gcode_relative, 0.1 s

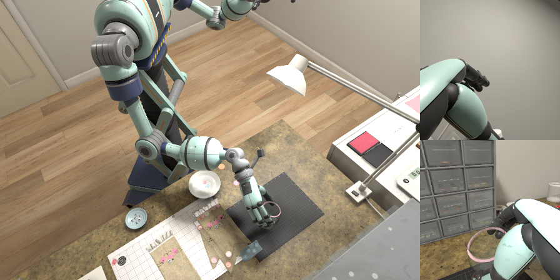R 587 -480 116, 63 -17 -76, 5 -97 25, 63, tips 15 10 125, 21 87 125, 4 89 125, -12 86 122. L 511 44 556, 6 -100 5, -92 -8 -39, 96, tips 15 12 123, 21 -106 124, 4 -106 125, -13 -107 122. Camera 556 -892 1044, -20 58 -79, 97 21 -9

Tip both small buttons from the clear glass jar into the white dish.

T1 G91 G1 X4.0 Y-1.7 Z-5.9 A2.6 B-2.4 C-1.9 S48.5
